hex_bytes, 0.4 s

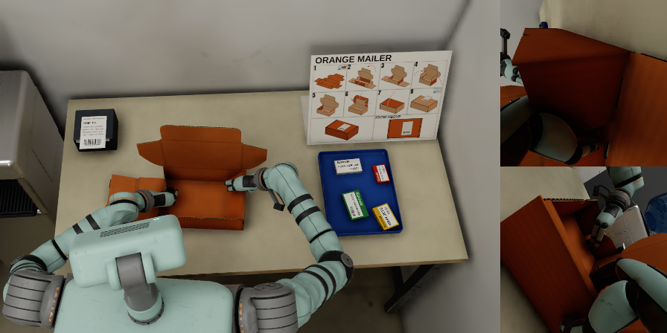R 12 1523 738, -10 95 31, -99 -10 0, 37, tips 13 17 104, 18 67 106, 3 65 105. L -207 1547 734, -1 72 70, -100 -3 2, 0, tips 13 -34 104, 16 -44 105, 3 -42 105. Base. Camera 1572, 2 88 47, 100 -3 0

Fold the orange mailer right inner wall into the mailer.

7FA7DF82A8707537EAAE680282E8008017D87FF8017D58068077F3800800800800FFF800800800800800800800800800800800800
